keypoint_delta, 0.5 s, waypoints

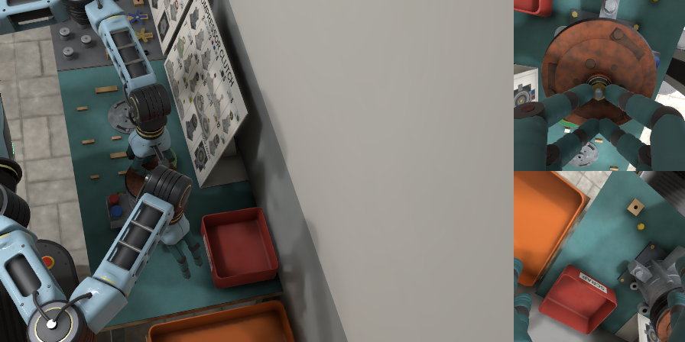R -11 1316 685, 0 100 0, -78 0 63, 112, tips 19 -74 126, 19 74 126, -19 74 126, -19 -74 126. L -61 1352 904, 0 100 0, -90 0 -43, 8, tips 18 11 131, 19 -13 130, -19 -6 130, -19 6 130. Base. Camera 1553, 11 82 55, 99 -13 0

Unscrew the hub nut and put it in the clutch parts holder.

R501500500t500500500i500501499m500500499r500500500 L490501481527499493473499509t501486494i500521490m500520489r500480489 B500500500
